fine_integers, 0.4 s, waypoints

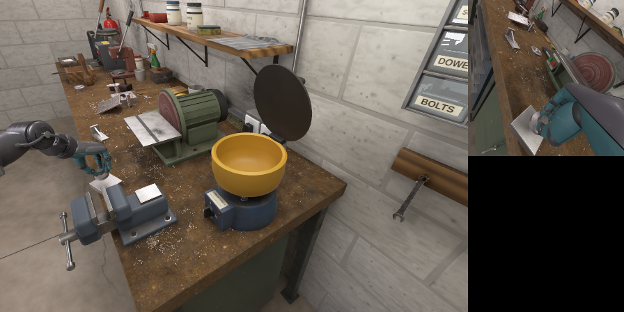R 683 -32 74, 5 -8 -100, 99 -14 7, 11, tips 15 35 122, 20 61 122, 4 60 123, -12 56 120, -28 58 108. Camera 176 -551 546, 81 12 -57, 17 -99 2
68302,-3234,7362,22990,19960,-185,1123,1465,3455,12195,2044,6143,12234,353,6014,12272,-1235,5591,11981,-2803,5817,10769

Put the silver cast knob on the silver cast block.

68305,-3350,7279,22987,19962,-184,0,1564,4804,11743,2060,5536,12140,473,5218,11974,-1236,5585,11981,-2801,5810,10790
